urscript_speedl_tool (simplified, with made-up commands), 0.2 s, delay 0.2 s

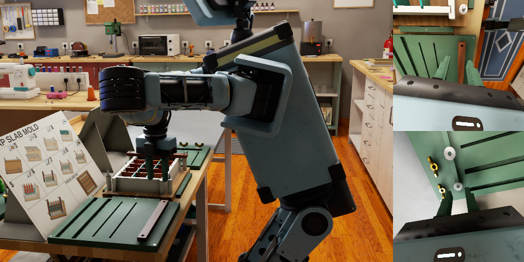R -221 514 1771, 0 100 0, -19 0 -98, 29. L -125 455 1174, 0 100 0, 92 0 -40, 38. Base. Camera 555, -1 26 97, 100 2 0

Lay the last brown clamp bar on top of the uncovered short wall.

right: speedl(in_tool([0.000, 0.000, 0.000, 0.00, 0.00, 0.00]), a=5)
right: rq_move(188)
left: speedl(in_tool([-0.064, 0.013, 0.133, 0.04, 0.00, -0.27]), a=5)
left: rq_move(167)
set_base([0.000, 0.000, 0.00])
